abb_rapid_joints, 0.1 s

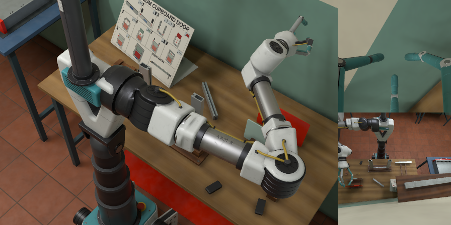R joints 63 88 -65 135 27 -49 -113, 628 -367 521, 93 3 -37, -37 -6 -93, 48, tips 0 -31 199, 26 15 199, -26 15 199. Torso joints 420. Base. Camera -552 -725 1569, 48 38 -79, 61 -79 0
MoveAbsJ [63.5,87.8,-65.0,135.1,26.5,-49.1,-112.5], vmax, fine, tool0;
g_MoveTo 47.6;
Set_thumb [0.0,-30.7,199.2];
Set_index [26.0,14.6,199.0];
Set_middle [-26.1,15.1,199.1];
Set_torso [419.5];
Set_base [0.0,0.0,0.0];

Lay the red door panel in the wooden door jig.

MoveAbsJ [65.1,85.0,-62.3,133.0,40.1,-55.0,-97.1], vmax, fine, tool0;
g_MoveTo 51.8;
Set_thumb [0.0,-32.2,199.4];
Set_index [28.4,15.9,199.4];
Set_middle [-28.5,16.7,199.5];
Set_base [0.0,-0.2,0.0];
